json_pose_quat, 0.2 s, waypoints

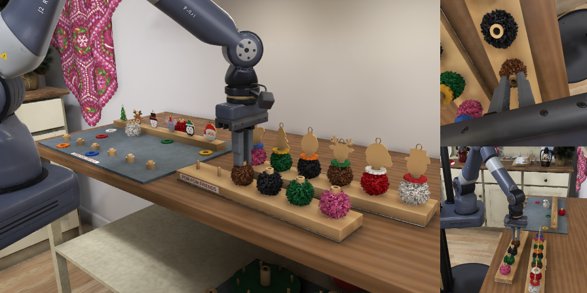R 337 -381 84, 0 1 -100, -94 33 0, 14. Base. Camera -386 -686 348, 86 42 -29, 43 -90 -3
{"arm": {"position": [0.337, -0.381, 0.084], "rotation": [0.001, -0.579, 0.815, 0.003], "gripper": 0.014}, "base": [0.000, 0.000, 0.000]}

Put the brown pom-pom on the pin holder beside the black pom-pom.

{"arm": {"position": [0.337, -0.382, 0.084], "rotation": [0.001, -0.575, 0.818, 0.003], "gripper": 0.030}}
